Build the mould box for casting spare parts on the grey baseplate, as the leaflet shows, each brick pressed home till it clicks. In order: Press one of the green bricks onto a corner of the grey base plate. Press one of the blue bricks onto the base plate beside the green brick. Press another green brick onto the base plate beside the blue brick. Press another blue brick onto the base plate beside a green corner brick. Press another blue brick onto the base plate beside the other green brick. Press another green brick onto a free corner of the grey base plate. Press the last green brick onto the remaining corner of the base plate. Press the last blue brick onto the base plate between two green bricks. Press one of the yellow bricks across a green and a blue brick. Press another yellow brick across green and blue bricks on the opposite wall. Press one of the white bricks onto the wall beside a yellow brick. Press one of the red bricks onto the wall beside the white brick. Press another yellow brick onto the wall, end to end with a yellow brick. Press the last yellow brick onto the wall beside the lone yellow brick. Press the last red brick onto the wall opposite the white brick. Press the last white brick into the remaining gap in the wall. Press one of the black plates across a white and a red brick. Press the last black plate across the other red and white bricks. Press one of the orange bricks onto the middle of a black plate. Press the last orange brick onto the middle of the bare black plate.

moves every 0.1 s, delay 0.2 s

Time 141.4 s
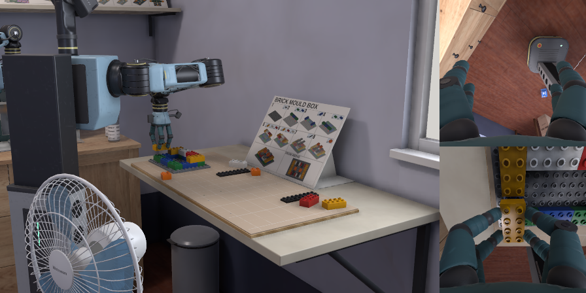C512 R443609738500600497553498415025t519480630i519521631m481521631r481480631e494535685 L299554750500600500595500468112t519566631i519434631m481434631r481566631e258532695

R502507499
R501506499
R501507499
R500509499
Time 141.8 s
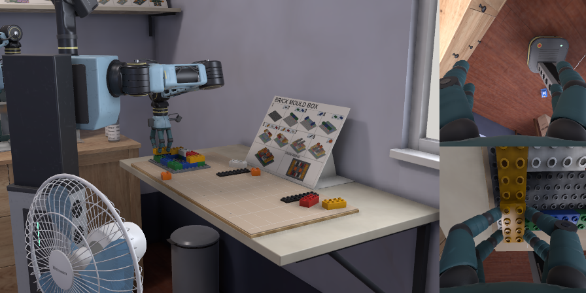C512 R444612738500600498552498415025t519480630i519521631m481521631r481480631e494536686 L299554750500600500595500468112t519566631i519434631m481434631r481566631e258532695

R501512499m500463479
R501515499
R501515499
hold
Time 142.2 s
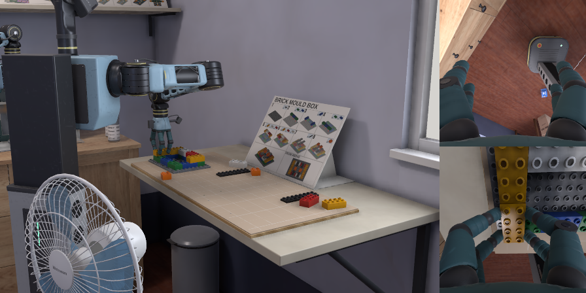C512 R444614738500600498552498415024t519480630i519521631m481521631r481480631e494537686 L299554749500600500595500468112t519566631i519434631m481434631r481566631e258532695

R501512499
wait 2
R501506499t500513496i500479492m500480493r500520492
R501501499t500499500i500499500m500499500r500499500
R501500499t500498500i500502500m500502500r500498500
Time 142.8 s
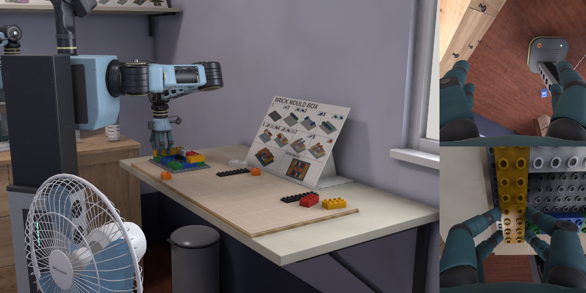C512 R444614738500600499552499415024t519480630i519521631m481522630r481481631e494537686 L299554749500600500595500468112t519566631i519434631m481434631r481566631e258532695

R501498499t500496500i500504500m500504500r500496500
R501489498t500490500i500511500m500510500r500488500
R502475497t500487501i500513500m500513500r500486500
R508458493t500491501i500509500m500508500r500490500
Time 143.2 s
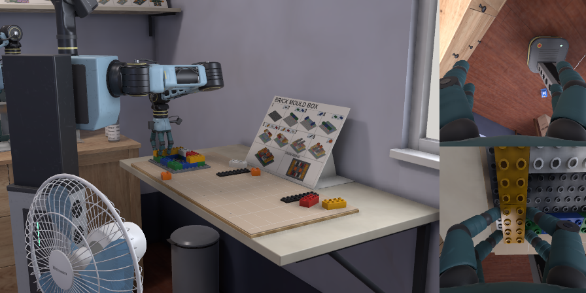C512 R444614738500600498552498415032t519477630i519525631m481525631r481477631e494536686 L299554750500600500595500468112t519566631i519434631m481434631r481566631e258532695

R516446487i500504500e512476479
R532444478500501500500 Le500503503
R546450468
R558465459
